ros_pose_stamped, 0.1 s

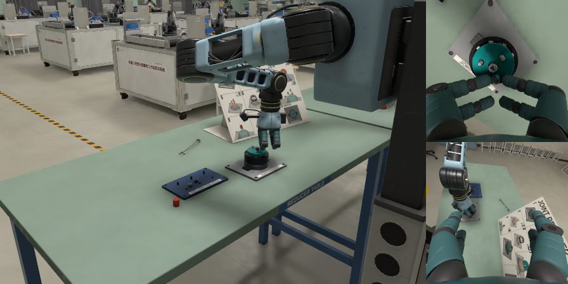R 418 -217 345, 30 76 -57, 95 -22 21, 112, tips 19 -66 131, 19 66 131, -19 66 131, -19 -66 131. L 329 -3 55, 1 0 -100, 71 -70 0, 13, tips 19 14 109, 19 -15 109, -19 -11 108, -19 11 107. Base. Camera -345 885 525, 67 -64 -37, -70 -72 -1
right_pose: {position: {x: 0.4183, y: -0.2171, z: 0.3452}, orientation: {x: -0.662, y: -0.590, z: -0.412, w: 0.207}}
right_gripper: {position: 0.1117}
right_thumb: {thumb_x: 0.0186, thumb_y: -0.0659, thumb_z: 0.1311}
right_index: {index_x: 0.0186, index_y: 0.0657, index_z: 0.1312}
right_middle: {middle_x: -0.0186, middle_y: 0.0657, middle_z: 0.1312}
right_ring: {ring_x: -0.0186, ring_y: -0.0657, ring_z: 0.1312}
left_pose: {position: {x: 0.3294, y: -0.0030, z: 0.0553}, orientation: {x: 0.922, y: 0.387, z: 0.004, w: 0.000}}
left_gripper: {position: 0.0132}
left_thumb: {thumb_x: 0.0186, thumb_y: 0.0140, thumb_z: 0.1087}
left_index: {index_x: 0.0186, index_y: -0.0154, index_z: 0.1087}
left_middle: {middle_x: -0.0186, middle_y: -0.0113, middle_z: 0.1078}
left_ring: {ring_x: -0.0186, ring_y: 0.0111, ring_z: 0.1074}
base: {forward: 0.0000, left: 0.0000, turn_left: 0.000}

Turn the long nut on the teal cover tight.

right_pose: {position: {x: 0.4181, y: -0.2171, z: 0.3452}, orientation: {x: -0.662, y: -0.591, z: -0.412, w: 0.207}}
left_pose: {position: {x: 0.3294, y: -0.0029, z: 0.0555}, orientation: {x: 0.922, y: 0.387, z: 0.003, w: 0.000}}
left_gripper: {position: 0.0129}
left_thumb: {thumb_x: 0.0186, thumb_y: 0.0141, thumb_z: 0.1086}
left_index: {index_x: 0.0186, index_y: -0.0148, index_z: 0.1085}
left_middle: {middle_x: -0.0186, middle_y: -0.0134, middle_z: 0.1082}
left_ring: {ring_x: -0.0186, ring_y: 0.0143, ring_z: 0.1091}
